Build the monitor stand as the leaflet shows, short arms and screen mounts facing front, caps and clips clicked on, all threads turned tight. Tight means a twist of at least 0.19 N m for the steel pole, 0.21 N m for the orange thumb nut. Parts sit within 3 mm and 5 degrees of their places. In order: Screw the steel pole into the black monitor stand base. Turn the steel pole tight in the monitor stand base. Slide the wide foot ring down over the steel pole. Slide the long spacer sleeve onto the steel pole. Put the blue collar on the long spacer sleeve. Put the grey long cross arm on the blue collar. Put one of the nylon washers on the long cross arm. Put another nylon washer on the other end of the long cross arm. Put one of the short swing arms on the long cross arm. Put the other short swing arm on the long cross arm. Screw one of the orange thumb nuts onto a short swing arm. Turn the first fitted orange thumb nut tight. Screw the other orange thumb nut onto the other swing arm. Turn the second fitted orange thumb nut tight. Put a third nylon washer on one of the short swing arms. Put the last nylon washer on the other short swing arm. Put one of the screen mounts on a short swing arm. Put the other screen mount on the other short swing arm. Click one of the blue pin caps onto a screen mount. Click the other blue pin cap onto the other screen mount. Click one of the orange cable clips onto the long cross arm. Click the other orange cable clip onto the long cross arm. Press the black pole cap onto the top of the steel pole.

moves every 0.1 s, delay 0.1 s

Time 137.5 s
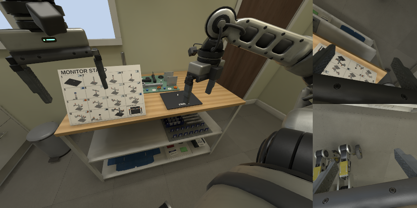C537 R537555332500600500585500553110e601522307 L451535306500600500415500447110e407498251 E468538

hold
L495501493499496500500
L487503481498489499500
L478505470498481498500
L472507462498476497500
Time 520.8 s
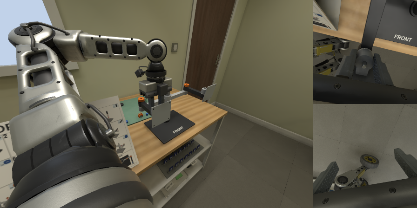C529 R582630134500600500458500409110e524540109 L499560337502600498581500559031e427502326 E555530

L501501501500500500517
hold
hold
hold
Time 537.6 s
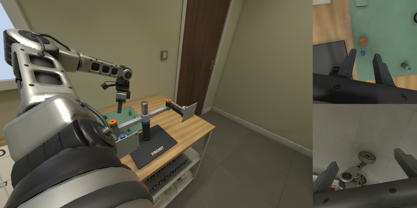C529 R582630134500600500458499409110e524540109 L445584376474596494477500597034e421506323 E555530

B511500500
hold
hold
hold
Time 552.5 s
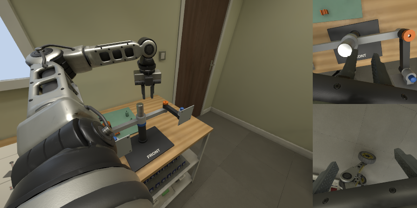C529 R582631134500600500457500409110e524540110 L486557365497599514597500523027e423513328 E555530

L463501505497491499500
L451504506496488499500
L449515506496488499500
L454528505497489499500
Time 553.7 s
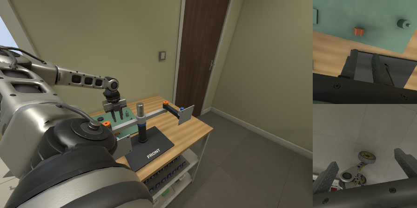C529 R582630134500600500457500409110e524540109 L442602371500600501582499557027e410514314 E555530

L484539501499496500500
L488527501499497500500
L494514501
hold
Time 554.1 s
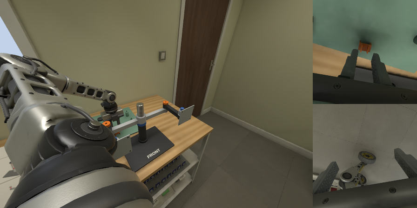C529 R582630134500600500457500409110e524540109 L436614371500600500579500561027e411518318 E555530

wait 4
L501500500
hold
hold
L500501500500500499517
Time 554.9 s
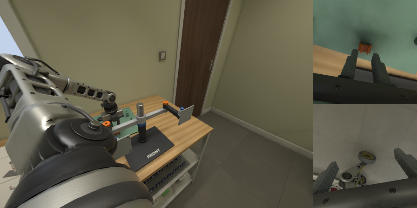C529 R582630134500600500457500409110e524540109 L437615371500600500579500561027e411518318 E555530

L500509499
L500518500
L500520500
L500517500
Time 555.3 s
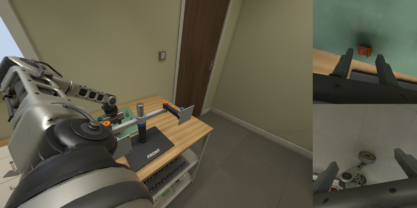C529 R582630134500600500457500409110e524540109 L437621371501600500579500561044e412520321 E555530

L500513500
L500511500
L500507500
L500502500500499500500
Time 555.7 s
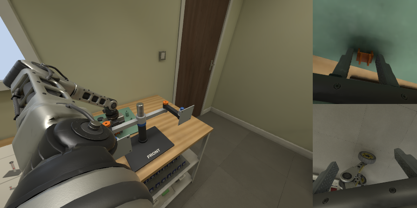C529 R582630134500600500457500409110e524540109 L437625371501600500579500561044e413522322 E555530

hold
hold
L500500500500500500460
L500500500500500500460
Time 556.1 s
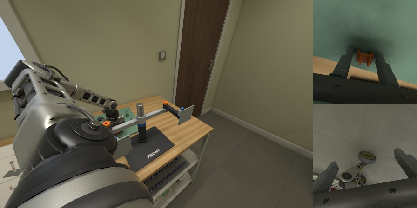C529 R582630134500600500457500409110e524540109 L437626371501600500579500562027e413522323 E555530

L500500500500500500472
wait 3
L501498500
L501487499500499500500
L502474498500497500500
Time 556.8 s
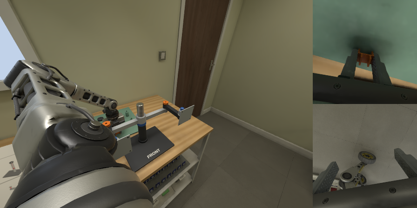C529 R582630134500600500457500409110e524540109 L437623371501600500578500562027e413521322 E555530

L505463496500493500500
L508456494500489500500
L510452493500486500500
L512452492499484500500
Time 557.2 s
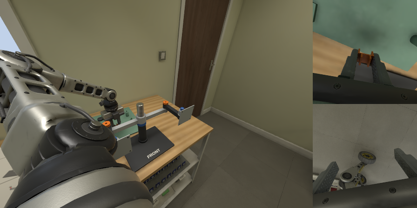C529 R582630134500600500457500409110e524540109 L440604369500600501568499573027e410513314 E555530

L514453491499481500500
L516455490499477500500
L519462487500473500500
L522470485500470499500
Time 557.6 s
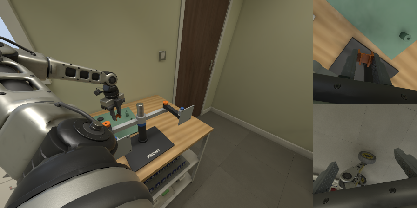C529 R582630134500600500457500409110e524540109 L447585364500600500539500592027e409506307 E555530

L523478485500468499500
L523485485499467500500
L523492485499467500500
L523497485500468499500
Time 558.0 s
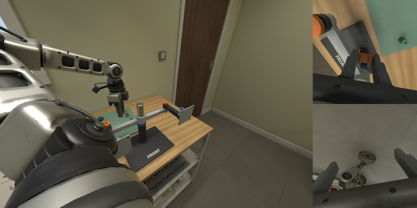C529 R582630134500600500457500409110e524540109 L457578357500600500491500600027e412500306 E555530

L523498485500468499500
L521498486500470500500e511486502
L517499489500475500500
L513499492500482499500
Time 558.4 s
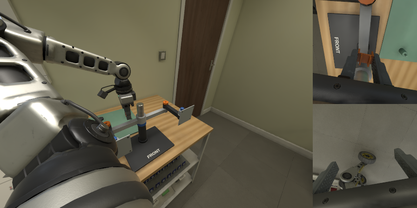C529 R582630134500600500457500409110e524540109 L466577351500600501449499586027e416495307 E555530

L507499496500490499500
hold
hold
hold
L489502497500501500500
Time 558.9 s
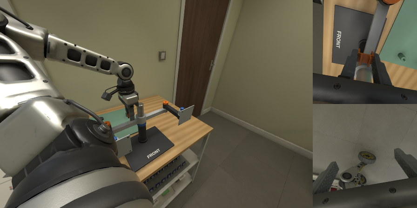C529 R582630134500600500457500409110e524540109 L468577350501600501442500581027e417494307 E555530

L479504495
L481506495500501500500
L488509497500501500500
L494511499
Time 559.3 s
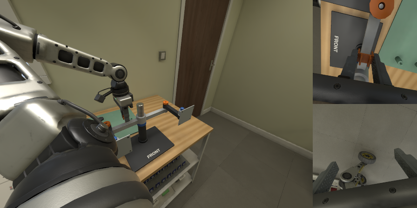C529 R582630134500600500457500409110e524540109 L461579348501600501443500582027e414494302 E555530

L497510499
L499506499
L500502500
hold
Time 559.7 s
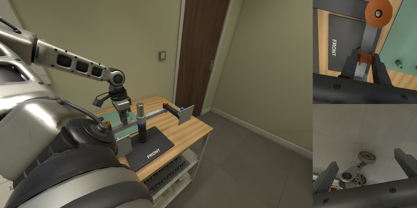C529 R582630134500600500457500409110e524540109 L460582348501600501443500582027e414494302 E555530

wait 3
L500501501
L500503501
L500505500
L500505500
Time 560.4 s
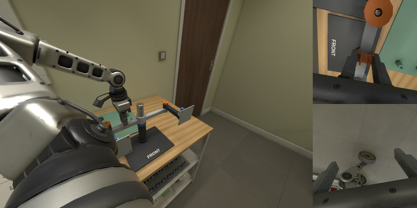C529 R582630134500600500457500409110e524540109 L460583348501600501443500582027e414495303 E555530

L500505500
L500505500
L500506500
L500506500
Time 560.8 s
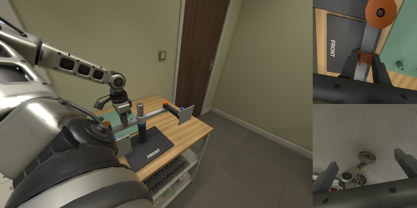C529 R582630134500600500457500409110e524540109 L460586348501600501443500582027e414495304 E555530

L500505500
L500505500
L500506500
L500500500
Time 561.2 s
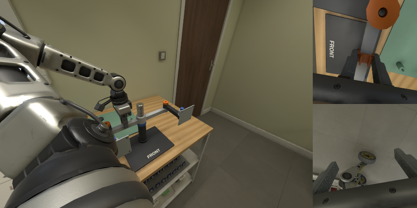C529 R582631134500600500457500409110e524540110 L460587348501600501443499582027e414496305 E555530

hold
hold
hold
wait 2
L500504500
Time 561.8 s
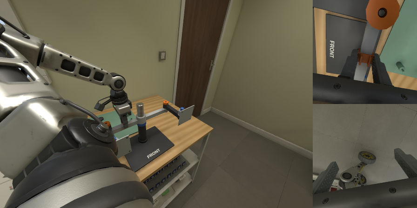C529 R582630134500600500458500409110e524540109 L460587348501600501443500582027e414496305 E555530

L500507500
L501509499
L501511499
L501514499
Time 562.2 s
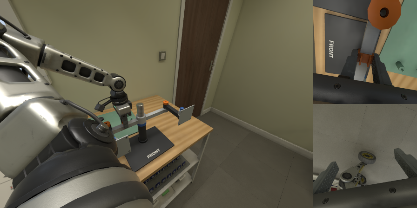C529 R582631134500600500457500410110e524540110 L460587349501600502443499582027e414496306 E555530

L501517499
hold
hold
hold
L501507499
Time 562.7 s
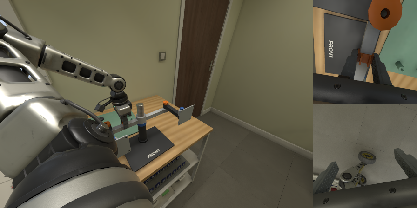C529 R582631134500600500457500409110e524540110 L460588349501600503443498582027e414496306 E555530

L501500499
L501499499
L501499499
L502500499499499499500
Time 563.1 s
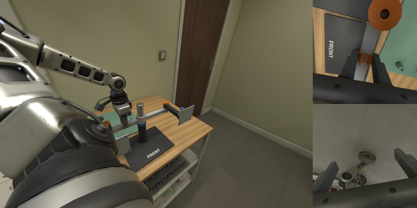C529 R582630134500600500458500409110e524540109 L460587348500600502443499582027e414495305 E555530

L502500499
L502500499499499499500
L501500499
hold
